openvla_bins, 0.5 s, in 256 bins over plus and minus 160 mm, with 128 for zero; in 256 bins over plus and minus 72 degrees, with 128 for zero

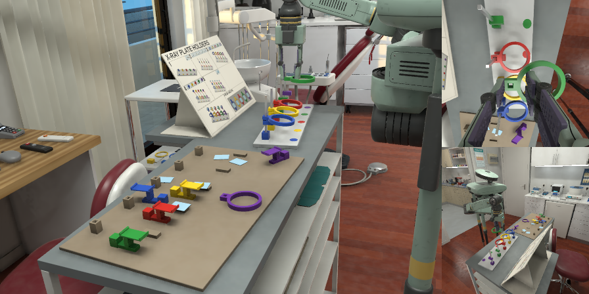R 215 -227 1332, 5 93 36, 95 8 -32, 32. Base. Camera 468, -7 -93 -37

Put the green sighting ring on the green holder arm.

125 87 195 128 126 127 54 128 128 128
